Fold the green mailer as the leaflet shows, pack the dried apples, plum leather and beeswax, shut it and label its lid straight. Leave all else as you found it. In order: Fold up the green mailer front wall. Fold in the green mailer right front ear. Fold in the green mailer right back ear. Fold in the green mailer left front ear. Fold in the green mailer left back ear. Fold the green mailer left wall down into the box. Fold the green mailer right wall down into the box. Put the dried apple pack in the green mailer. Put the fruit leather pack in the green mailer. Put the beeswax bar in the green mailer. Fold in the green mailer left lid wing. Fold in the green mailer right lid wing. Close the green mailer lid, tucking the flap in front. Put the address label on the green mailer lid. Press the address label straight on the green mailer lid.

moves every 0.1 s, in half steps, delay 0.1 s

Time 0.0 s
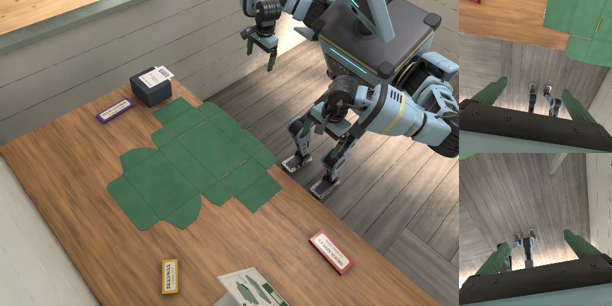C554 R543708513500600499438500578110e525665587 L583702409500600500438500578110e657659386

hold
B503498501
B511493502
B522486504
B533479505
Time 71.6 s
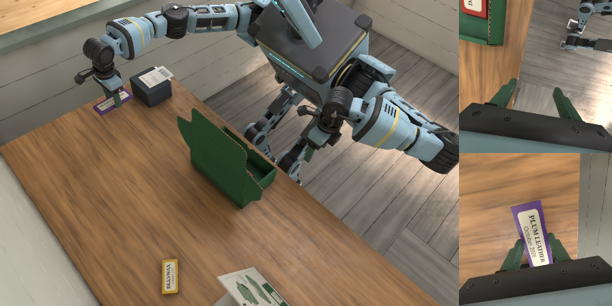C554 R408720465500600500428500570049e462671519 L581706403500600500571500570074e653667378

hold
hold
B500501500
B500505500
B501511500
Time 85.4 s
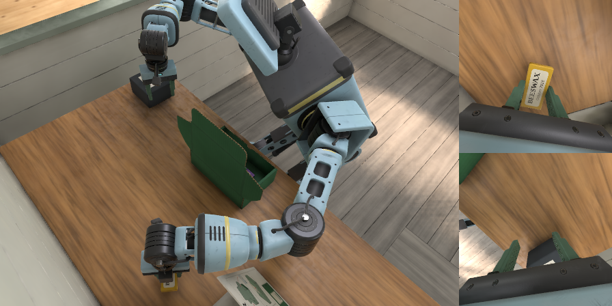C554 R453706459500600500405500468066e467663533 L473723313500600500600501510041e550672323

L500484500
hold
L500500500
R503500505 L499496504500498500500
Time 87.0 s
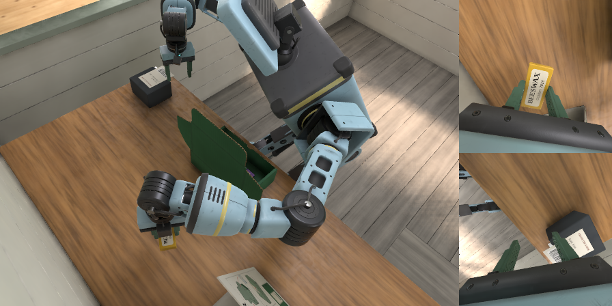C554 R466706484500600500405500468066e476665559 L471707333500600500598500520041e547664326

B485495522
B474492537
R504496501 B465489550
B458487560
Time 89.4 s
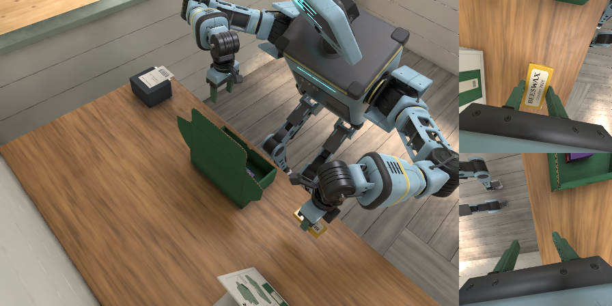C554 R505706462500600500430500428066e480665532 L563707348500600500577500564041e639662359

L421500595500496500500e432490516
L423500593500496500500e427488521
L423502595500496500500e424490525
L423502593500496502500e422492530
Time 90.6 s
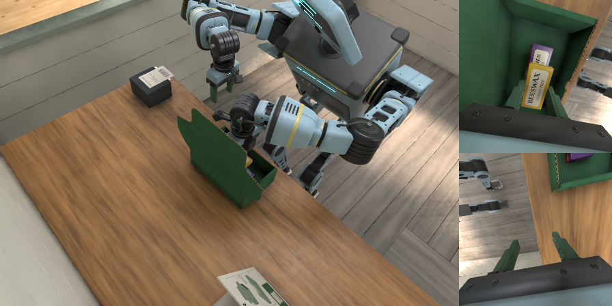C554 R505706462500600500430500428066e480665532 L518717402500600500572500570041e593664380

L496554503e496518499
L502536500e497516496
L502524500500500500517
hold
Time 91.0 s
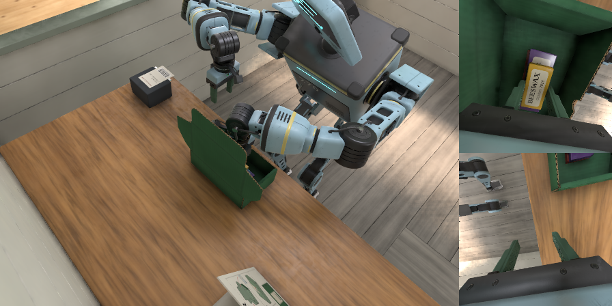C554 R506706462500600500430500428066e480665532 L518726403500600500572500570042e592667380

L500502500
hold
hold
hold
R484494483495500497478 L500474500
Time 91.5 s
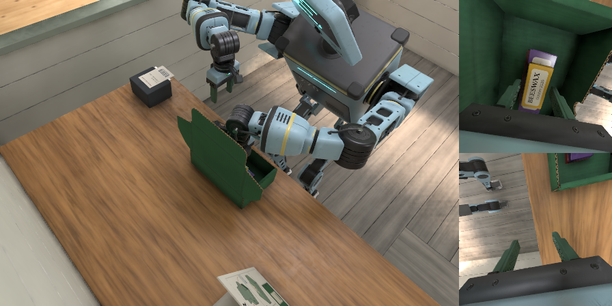C554 R505706462500600500430500428066e480665532 L518727403500600500572500570058e592668380

R467488466492500491500 L500446500
R460486461492500489500 L500430500
R461488459490502490500 L505428497500500502486
R461488459490502490500e500500488 L533446473507500507500e548476466
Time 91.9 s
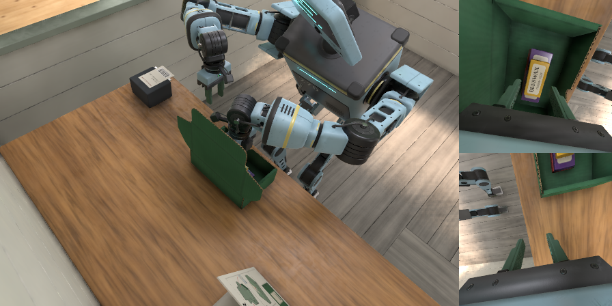C554 R498703454507600494430500429044e479667530 L518713403499600500572500570048e593662381

R461486459490500490500 L562466445515500513500e588492431
R463486458490500492500 L578478429520500516500e611510421
R463486458490502492500 L578480431520500516500e615514432
R459486459490502490500 L578478431520500516500
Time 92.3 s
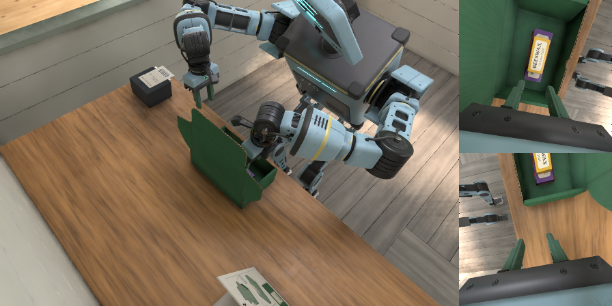C554 R490701446513598487430501429044e479667527 L531707391489599511571500570044e609661369

R460486461490500490500 L576476434520500516500
R462486461488500492500e501498475 L576476432520500518500
R461486459488502492500e502498471 L572478431520500518500
R461486459490502492500e504498467 L552478433518500517500
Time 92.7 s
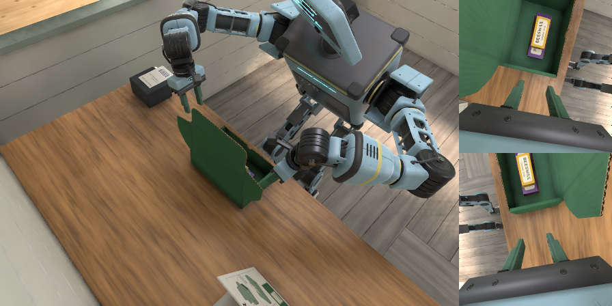C554 R481697436521595479429500429044e480668520 L549701374474593526571500570044e640667358

R460488461492502489500e505500464 L527480433518500517500
R460484461490500490500e507498462 L487474433520500516500
R460486461490500492500e509496462 L454474434520500516500
R464488462490502492500 L435478442515500515500
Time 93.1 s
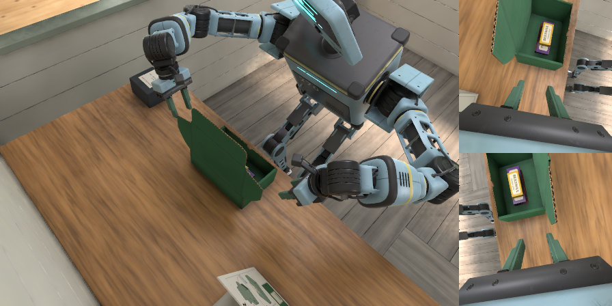C554 R473694429528592473429501430044e481668514 L550697361464585537571499570044e644670357

R467488466490502492500 L428478445515500515500
R477492476 L445484460511500512500
R489496488498500498500 L472494483
hold
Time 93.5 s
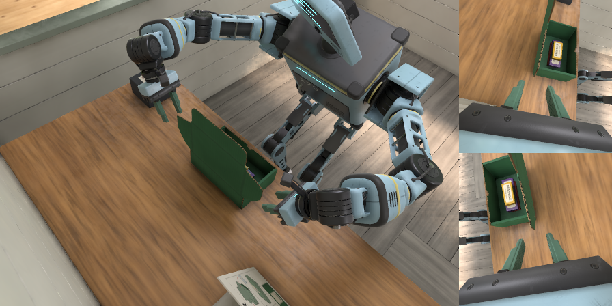C554 R467692422532589468429501430044e483667505 L538693351456578546572499570044e629671359

hold
R502502498 L496502503
R515516483500498500500 L480514520
R532528467500496500484 L463526538502500498484e483506505
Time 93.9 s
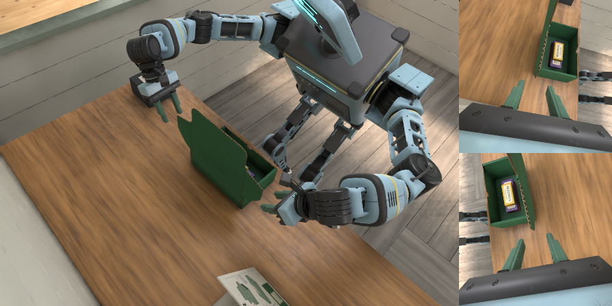C554 R468693421532589468429501430044e484667504 L536694353456578545571500570044e628672360

R532530467 L463526538
R520522480500500500463 L474516524500500500460
R510510490 L488508513500500502471
hold
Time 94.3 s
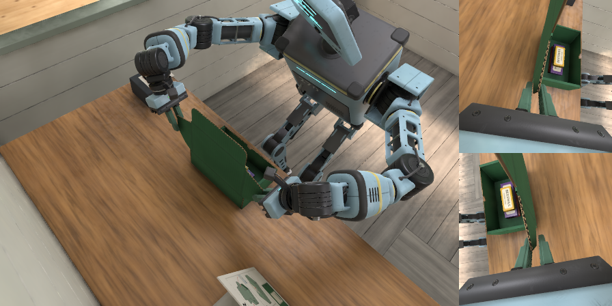C554 R473698416533589469430501429003e484670501 L530698359457578546572499570003e625673360

R502500500 L500500500500500500500
R502500502500502498500 L500500502500498500500
R507500505502518498500 L505500507500484500500
R515500511502536500500 L511502512500464500500
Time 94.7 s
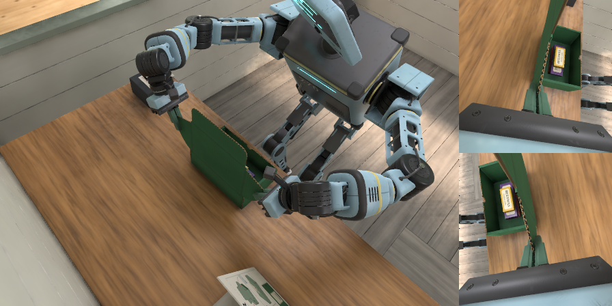C554 R474698416531589467426501433002e483670503 L530698359454578543568499574002e627673360

R524500516500552500500e481494569 L514502520500448498500
R530500516502564500500 L515502525500436498500e573482489
R533500512502568500500 L512502530500434498500e561462498
R532500508502566500500e496486533 L508502529500436498500e544454504
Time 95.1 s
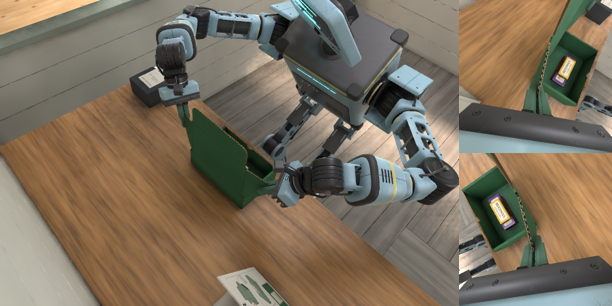C554 R479698419513589456404500472002e480667517 L533698364440578519529499596002e643669357

R531500504502562500500e501486514 L504502530500438498500e518456507
R531500500502562500500 L500502531500440498500
R532500496504562499500 L498502529500440498500
R531500492504566499500 L492502530500436498500e451488508
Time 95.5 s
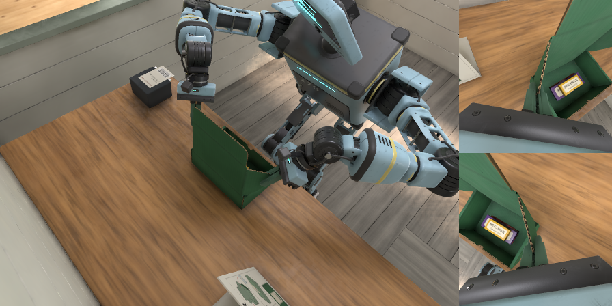C554 R485698420494589455401500513002e480665520 L534698370438578493488500599002e645663359

R532500487504566499500 L488502531500434498500e429496510
R529500484502564500500 L485502527500438498500e426482517
R525502483502558500500 L484502524500444500500
R522504487497544505500 L490506522495456505500
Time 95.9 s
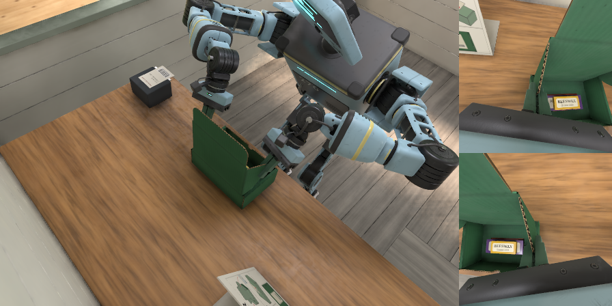C554 R492698417471589465422500563002e484657509 L532698376450578462439500579002e629657362

R520510496490528510500 L496510519490472512500
R517518505480514520500e499496506 L505518517480486520500
R519526513473504528500 L512526518471496528500
R517532515470500533500 L516530517467502531500
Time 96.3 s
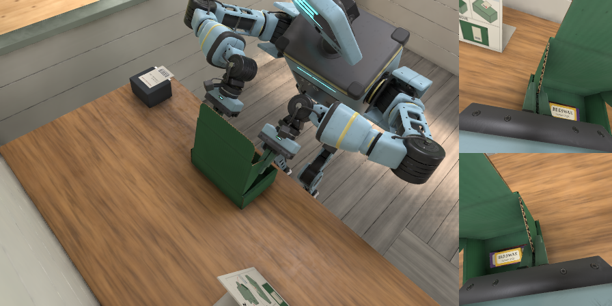C554 R496701418453577456432500573002e485657509 L533701380445562444428499570002e625658363

R515534513470498533500 L513534516467502531500e485530497
R512534510471498530500 L511532514469500529500e474532501
R510530508476498525500 L508528511474500524500e474530501
R507520503487498515500 L503518505484500513500
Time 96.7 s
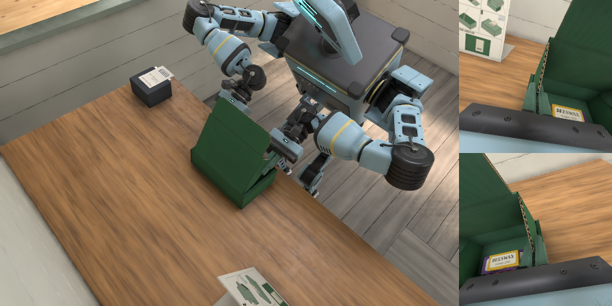C554 R498707421438552441432501573002e483662509 L536707383433534434429498570002e621665363

R504508499 L498506502494500501500
hold
L498502500
R504502499502498498514
R506502501502498500500
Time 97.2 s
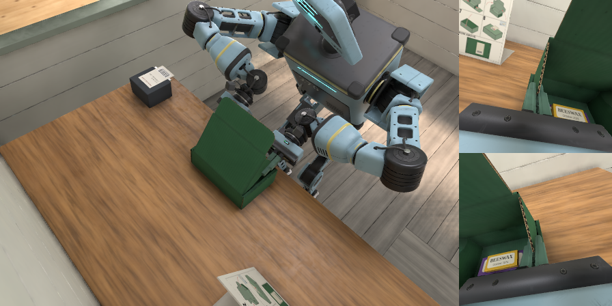C554 R499708421437550441432501573002e483663509 L536708383433531433429498570002e620666363

R511500506502500502500
R527502523
R544502538504496501500e505488495
R552468535517480505500
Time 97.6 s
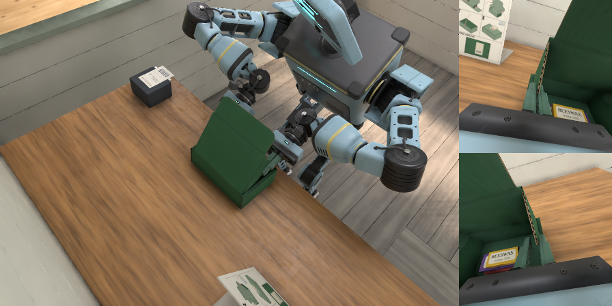C554 R503709425437550441431500573016e483662508 L536708384432531434430498571002e620666363

R547426523535464511500
R546406517544456514500e513428542
R543406512545454513500e508460529
R535410501543454512500e506480511
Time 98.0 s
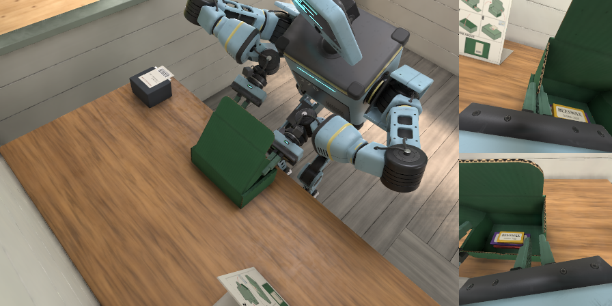C554 R514693430449561439416478549016e486650514 L536708384432531434430498571002e620666363

R529412490545452511500e509484492
R520412478545450513500e516478476
R512416467545450513500e526464466
R502424459545452513500
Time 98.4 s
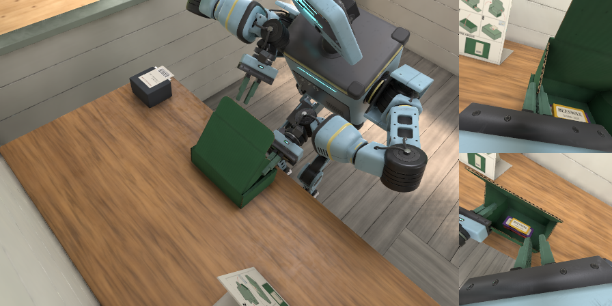C554 R520674427463576446409460506016e489645510 L536708384432531434430498571002e620666363

R493434453544452514540
R476454442541454512540
R462470432539456513540
R453486426535460511535
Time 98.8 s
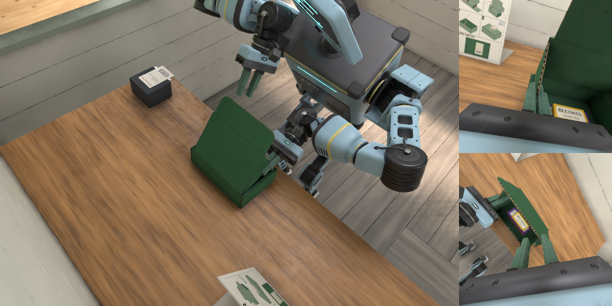C554 R518663418471587460416457466032e495640501 L536708384432531434430498571002e620666363

R448496425531464512512
R458524445522476510500
R479558476509490504500e497522484
R501566504
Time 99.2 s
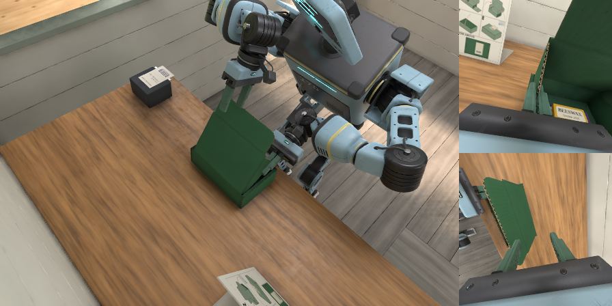C554 R509662404473593474432463437058e504641486 L536708384432531434430498571002e620666363

R516552521
R521544522
R518550517
R510562510
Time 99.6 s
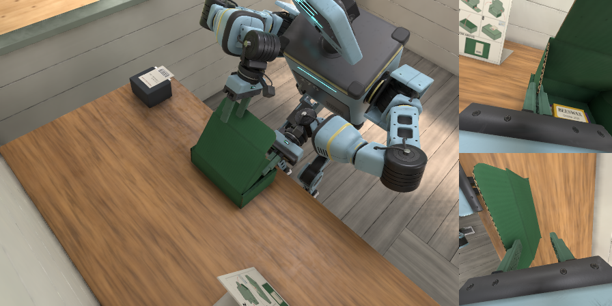C554 R512675407473593474433462437057e498646489 L536708384432531433430498571002e620666363

R503568504500500500497
R495562497e486524503
R490552492500500502491
R497538496
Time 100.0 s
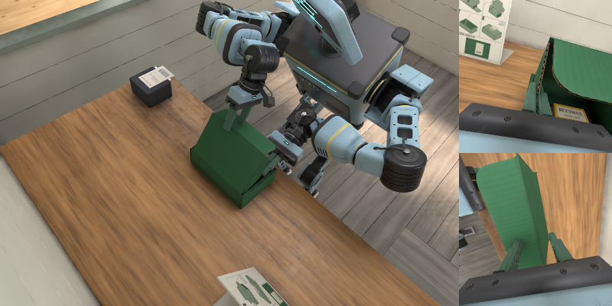C554 R513686408473593474433463436047e495651489 L536708383432531433429499571002e620666363

R505520503 L498500500500500498514
R505508507 L502502500498502500500
L511506502496506501500
R498502500 L528512517496504501500
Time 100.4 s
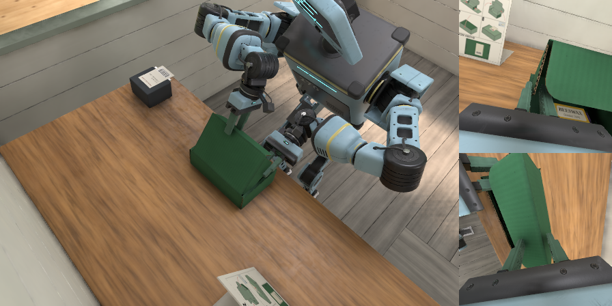C554 R514689408473593474433463436045e495652490 L537708384431530434430499572016e621667363

L542518536498502500484
L537520523505516493500
L523516491511536484500e614504467
L514512477515542483500e642516467
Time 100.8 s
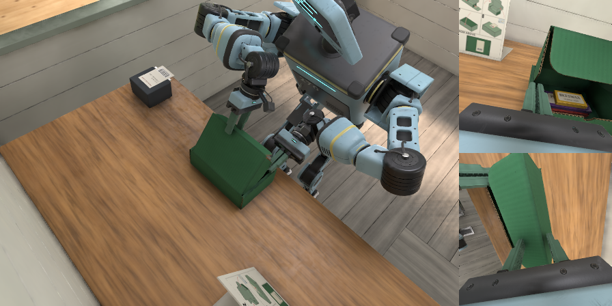C554 R514689409473593474433463436045e495652490 L544712388426533441438501578000e631669359

L505514487508526490500e584526483
L499518496e527528493
L496522501e501522496
L500524498
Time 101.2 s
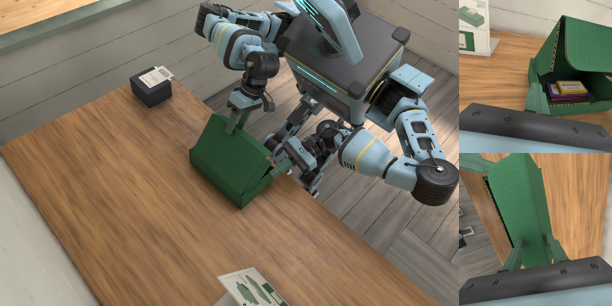C554 R514689409473593474433463436045e495652490 L545714386420539455451500587000e642674357

L500524498
L500524498503500495500
hold
hold
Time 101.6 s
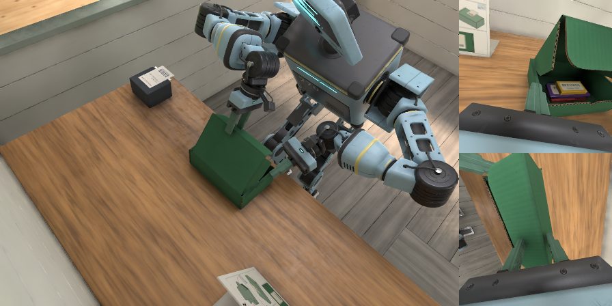C554 R514689409473593474433463436045e495652490 L545714386419537455451500587000e642675357

R494528501493500507494
R493550505486498513491
R493552507485500515500e484512520
R495546505487500515500
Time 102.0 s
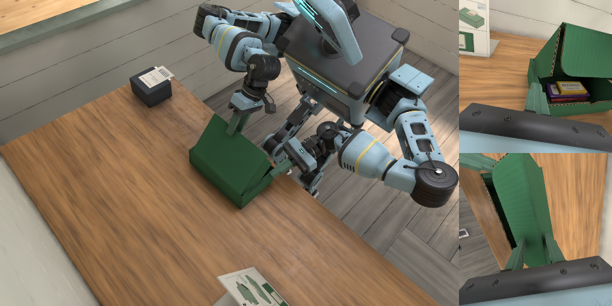C554 R514694410468589468436454438037e492654493 L545714386419537455451499587000e642675357

R499540504487500515500 L500524498
R501540504488502513500
R499538504488502513500
R498538502490500512500
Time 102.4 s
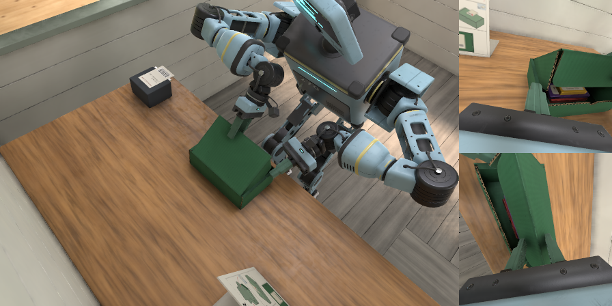C554 R516701411459581459441442444038e491656494 L545714386419537455451499587000e642675357

R498538502492500510500
R496536501
R496522503517502484500
R501506504539502462512
